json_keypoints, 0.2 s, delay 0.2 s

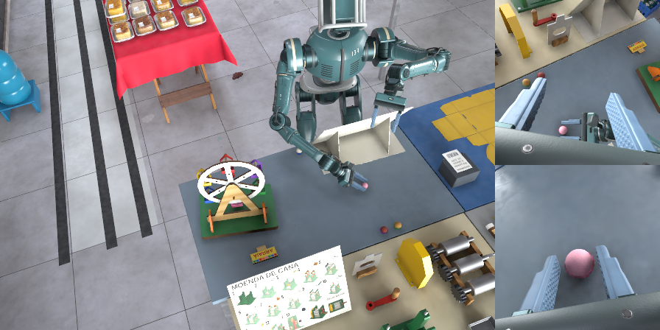R 594 33 26, 29 78 -55, 94 -35 0, 41. L 608 52 424, 65 -34 -68, -46 -89 0, 68. Base. Camera 1644 -433 1631, -61 -3 -79, 7 99 -9
{"right": {"points": [559.1, -61.0, 91.8, 565.3, 43.5, 25.5, 622.8, 22.1, 25.6]}, "left": {"points": [530.0, 92.4, 505.3, 588.0, 12.6, 424.1, 628.5, 90.5, 423.9]}, "base": [0.0, 0.0, 0.000]}

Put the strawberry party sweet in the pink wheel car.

{"right": {"points": [558.9, -61.0, 92.7, 566.6, 43.0, 26.5, 621.3, 22.7, 26.6]}, "left": {"points": [530.3, 92.2, 505.3, 588.3, 12.4, 424.1, 628.8, 90.3, 423.9]}, "base": [0.1, -0.1, 0.000]}
